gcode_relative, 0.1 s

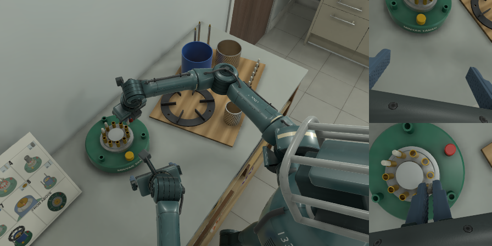R 590 -403 177, 25 -22 -94, -67 -74 0, 8. L 462 -142 260, 27 -59 -76, -91 -42 0, 110. Base. Camera 358 297 1127, 2 -59 -81, -100 -6 2

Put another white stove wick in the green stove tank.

T1 G91 G1 X19.9 Y11.2 Z1.5 A0.0 B0.2 C2.5 S0.0
